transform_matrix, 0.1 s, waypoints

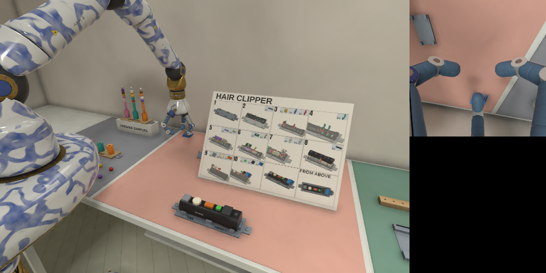R 568 -80 75, 0 0 -100, 23 97 0, 51, tips 0 -33 134, 29 17 134, -29 17 134. Base. Camera -145 -545 467, 81 40 -44, 43 -90 -2
matrix: -0.972 0.234 -0.001 0.568 0.234 0.972 -0.004 -0.080 0.000 -0.004 -1.000 0.075; gripper: 0.051; thumb: 0.000 -0.033 0.134; index: 0.029 0.017 0.134; middle: -0.029 0.017 0.134
base: 0.000 0.000 0.000

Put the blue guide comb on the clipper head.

matrix: -0.948 -0.318 0.007 0.655 -0.318 0.948 -0.004 -0.050 -0.006 -0.006 -1.000 0.057; index: 0.029 0.016 0.134; middle: -0.029 0.016 0.134
